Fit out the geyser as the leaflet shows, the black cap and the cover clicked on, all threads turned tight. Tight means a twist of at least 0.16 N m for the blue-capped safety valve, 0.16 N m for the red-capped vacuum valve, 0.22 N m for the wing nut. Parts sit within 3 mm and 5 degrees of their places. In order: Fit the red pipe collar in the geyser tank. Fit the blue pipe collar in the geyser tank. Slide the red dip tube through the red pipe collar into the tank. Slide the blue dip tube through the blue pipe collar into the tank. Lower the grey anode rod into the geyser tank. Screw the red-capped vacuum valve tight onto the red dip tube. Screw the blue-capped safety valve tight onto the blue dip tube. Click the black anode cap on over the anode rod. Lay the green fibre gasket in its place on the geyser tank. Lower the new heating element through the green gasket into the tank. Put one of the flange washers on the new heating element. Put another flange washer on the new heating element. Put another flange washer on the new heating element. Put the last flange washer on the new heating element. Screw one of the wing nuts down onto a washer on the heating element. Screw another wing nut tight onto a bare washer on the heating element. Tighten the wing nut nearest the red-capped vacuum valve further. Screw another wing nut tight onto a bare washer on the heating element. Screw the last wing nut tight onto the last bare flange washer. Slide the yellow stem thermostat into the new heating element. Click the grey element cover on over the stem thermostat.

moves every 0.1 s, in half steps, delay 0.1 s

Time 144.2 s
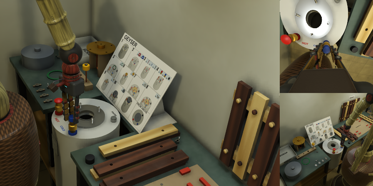C533 R448720544500600500556500417028e406557527

R497498499499624498500
R497498499499624498500
R497498499500622500500
R497498499500622500500
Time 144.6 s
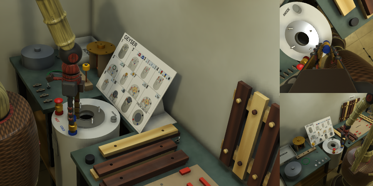C533 R448720544500600500470500405028e406557527

R497498499500624500500
R498498501499624498500
R498498501499624498500
R500496500500622500500
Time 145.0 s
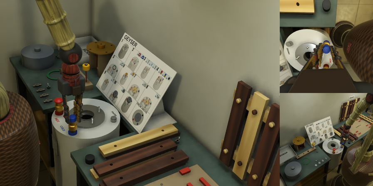C533 R448720544501600499407500464028e406557527

R500496500502624499500
R500496500502624499500
R500496500502624499500
R500496500499624498500
